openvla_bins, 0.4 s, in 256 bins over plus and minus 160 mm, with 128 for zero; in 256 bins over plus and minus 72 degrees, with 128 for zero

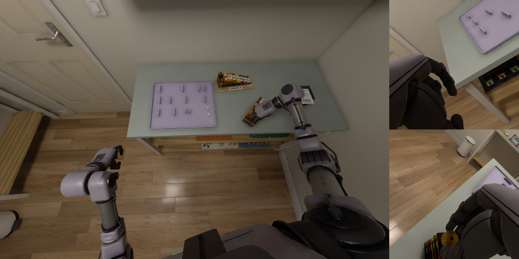R 372 -58 779, 0 36 93, -96 26 -10, 20, tips 15 28 125, 22 63 126, 5 64 125, -11 40 66, -27 38 60. L -359 142 629, 0 36 93, 15 92 -36, 15, tips 15 -25 109, 23 -67 109, 5 -43 74, -11 -40 66, -27 -38 59. Base. Head -17 69. Camera 784, 0 -36 -93

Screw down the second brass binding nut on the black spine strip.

128 127 128 128 137 150 10 127 134 127 128 126 127 128 127 127 128 128 126 128 128 126 128 128 128 128 128 128 40 128 128 128 128 128 128 128 128 128 128 128 128 128 128 128 128 128 128 128 128
